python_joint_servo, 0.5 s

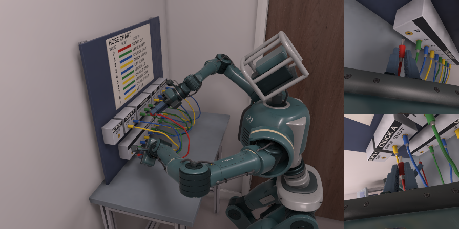R joints 122 20 -98 102 -109 52 -62, 525 73 1091, 70 46 -55, -4 -74 -67, 13. L joints 107 55 -115 112 -121 29 -87, 566 157 914, 68 -45 -58, 0 -79 61, 12. Torso joints 282. Base. Camera 69 1068 1618, 32 -84 -44, -94 -33 -5
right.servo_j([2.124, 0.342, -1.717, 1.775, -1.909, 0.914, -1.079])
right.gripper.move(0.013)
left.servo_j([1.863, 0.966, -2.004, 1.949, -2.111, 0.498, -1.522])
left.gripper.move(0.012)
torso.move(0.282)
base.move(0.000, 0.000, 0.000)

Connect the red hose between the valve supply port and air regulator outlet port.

right.servo_j([2.091, 0.331, -1.711, 1.728, -1.920, 0.847, -1.129])
right.gripper.move(0.007)
left.servo_j([1.822, 0.906, -1.963, 1.938, -2.181, 0.535, -1.433])
left.gripper.move(0.000)
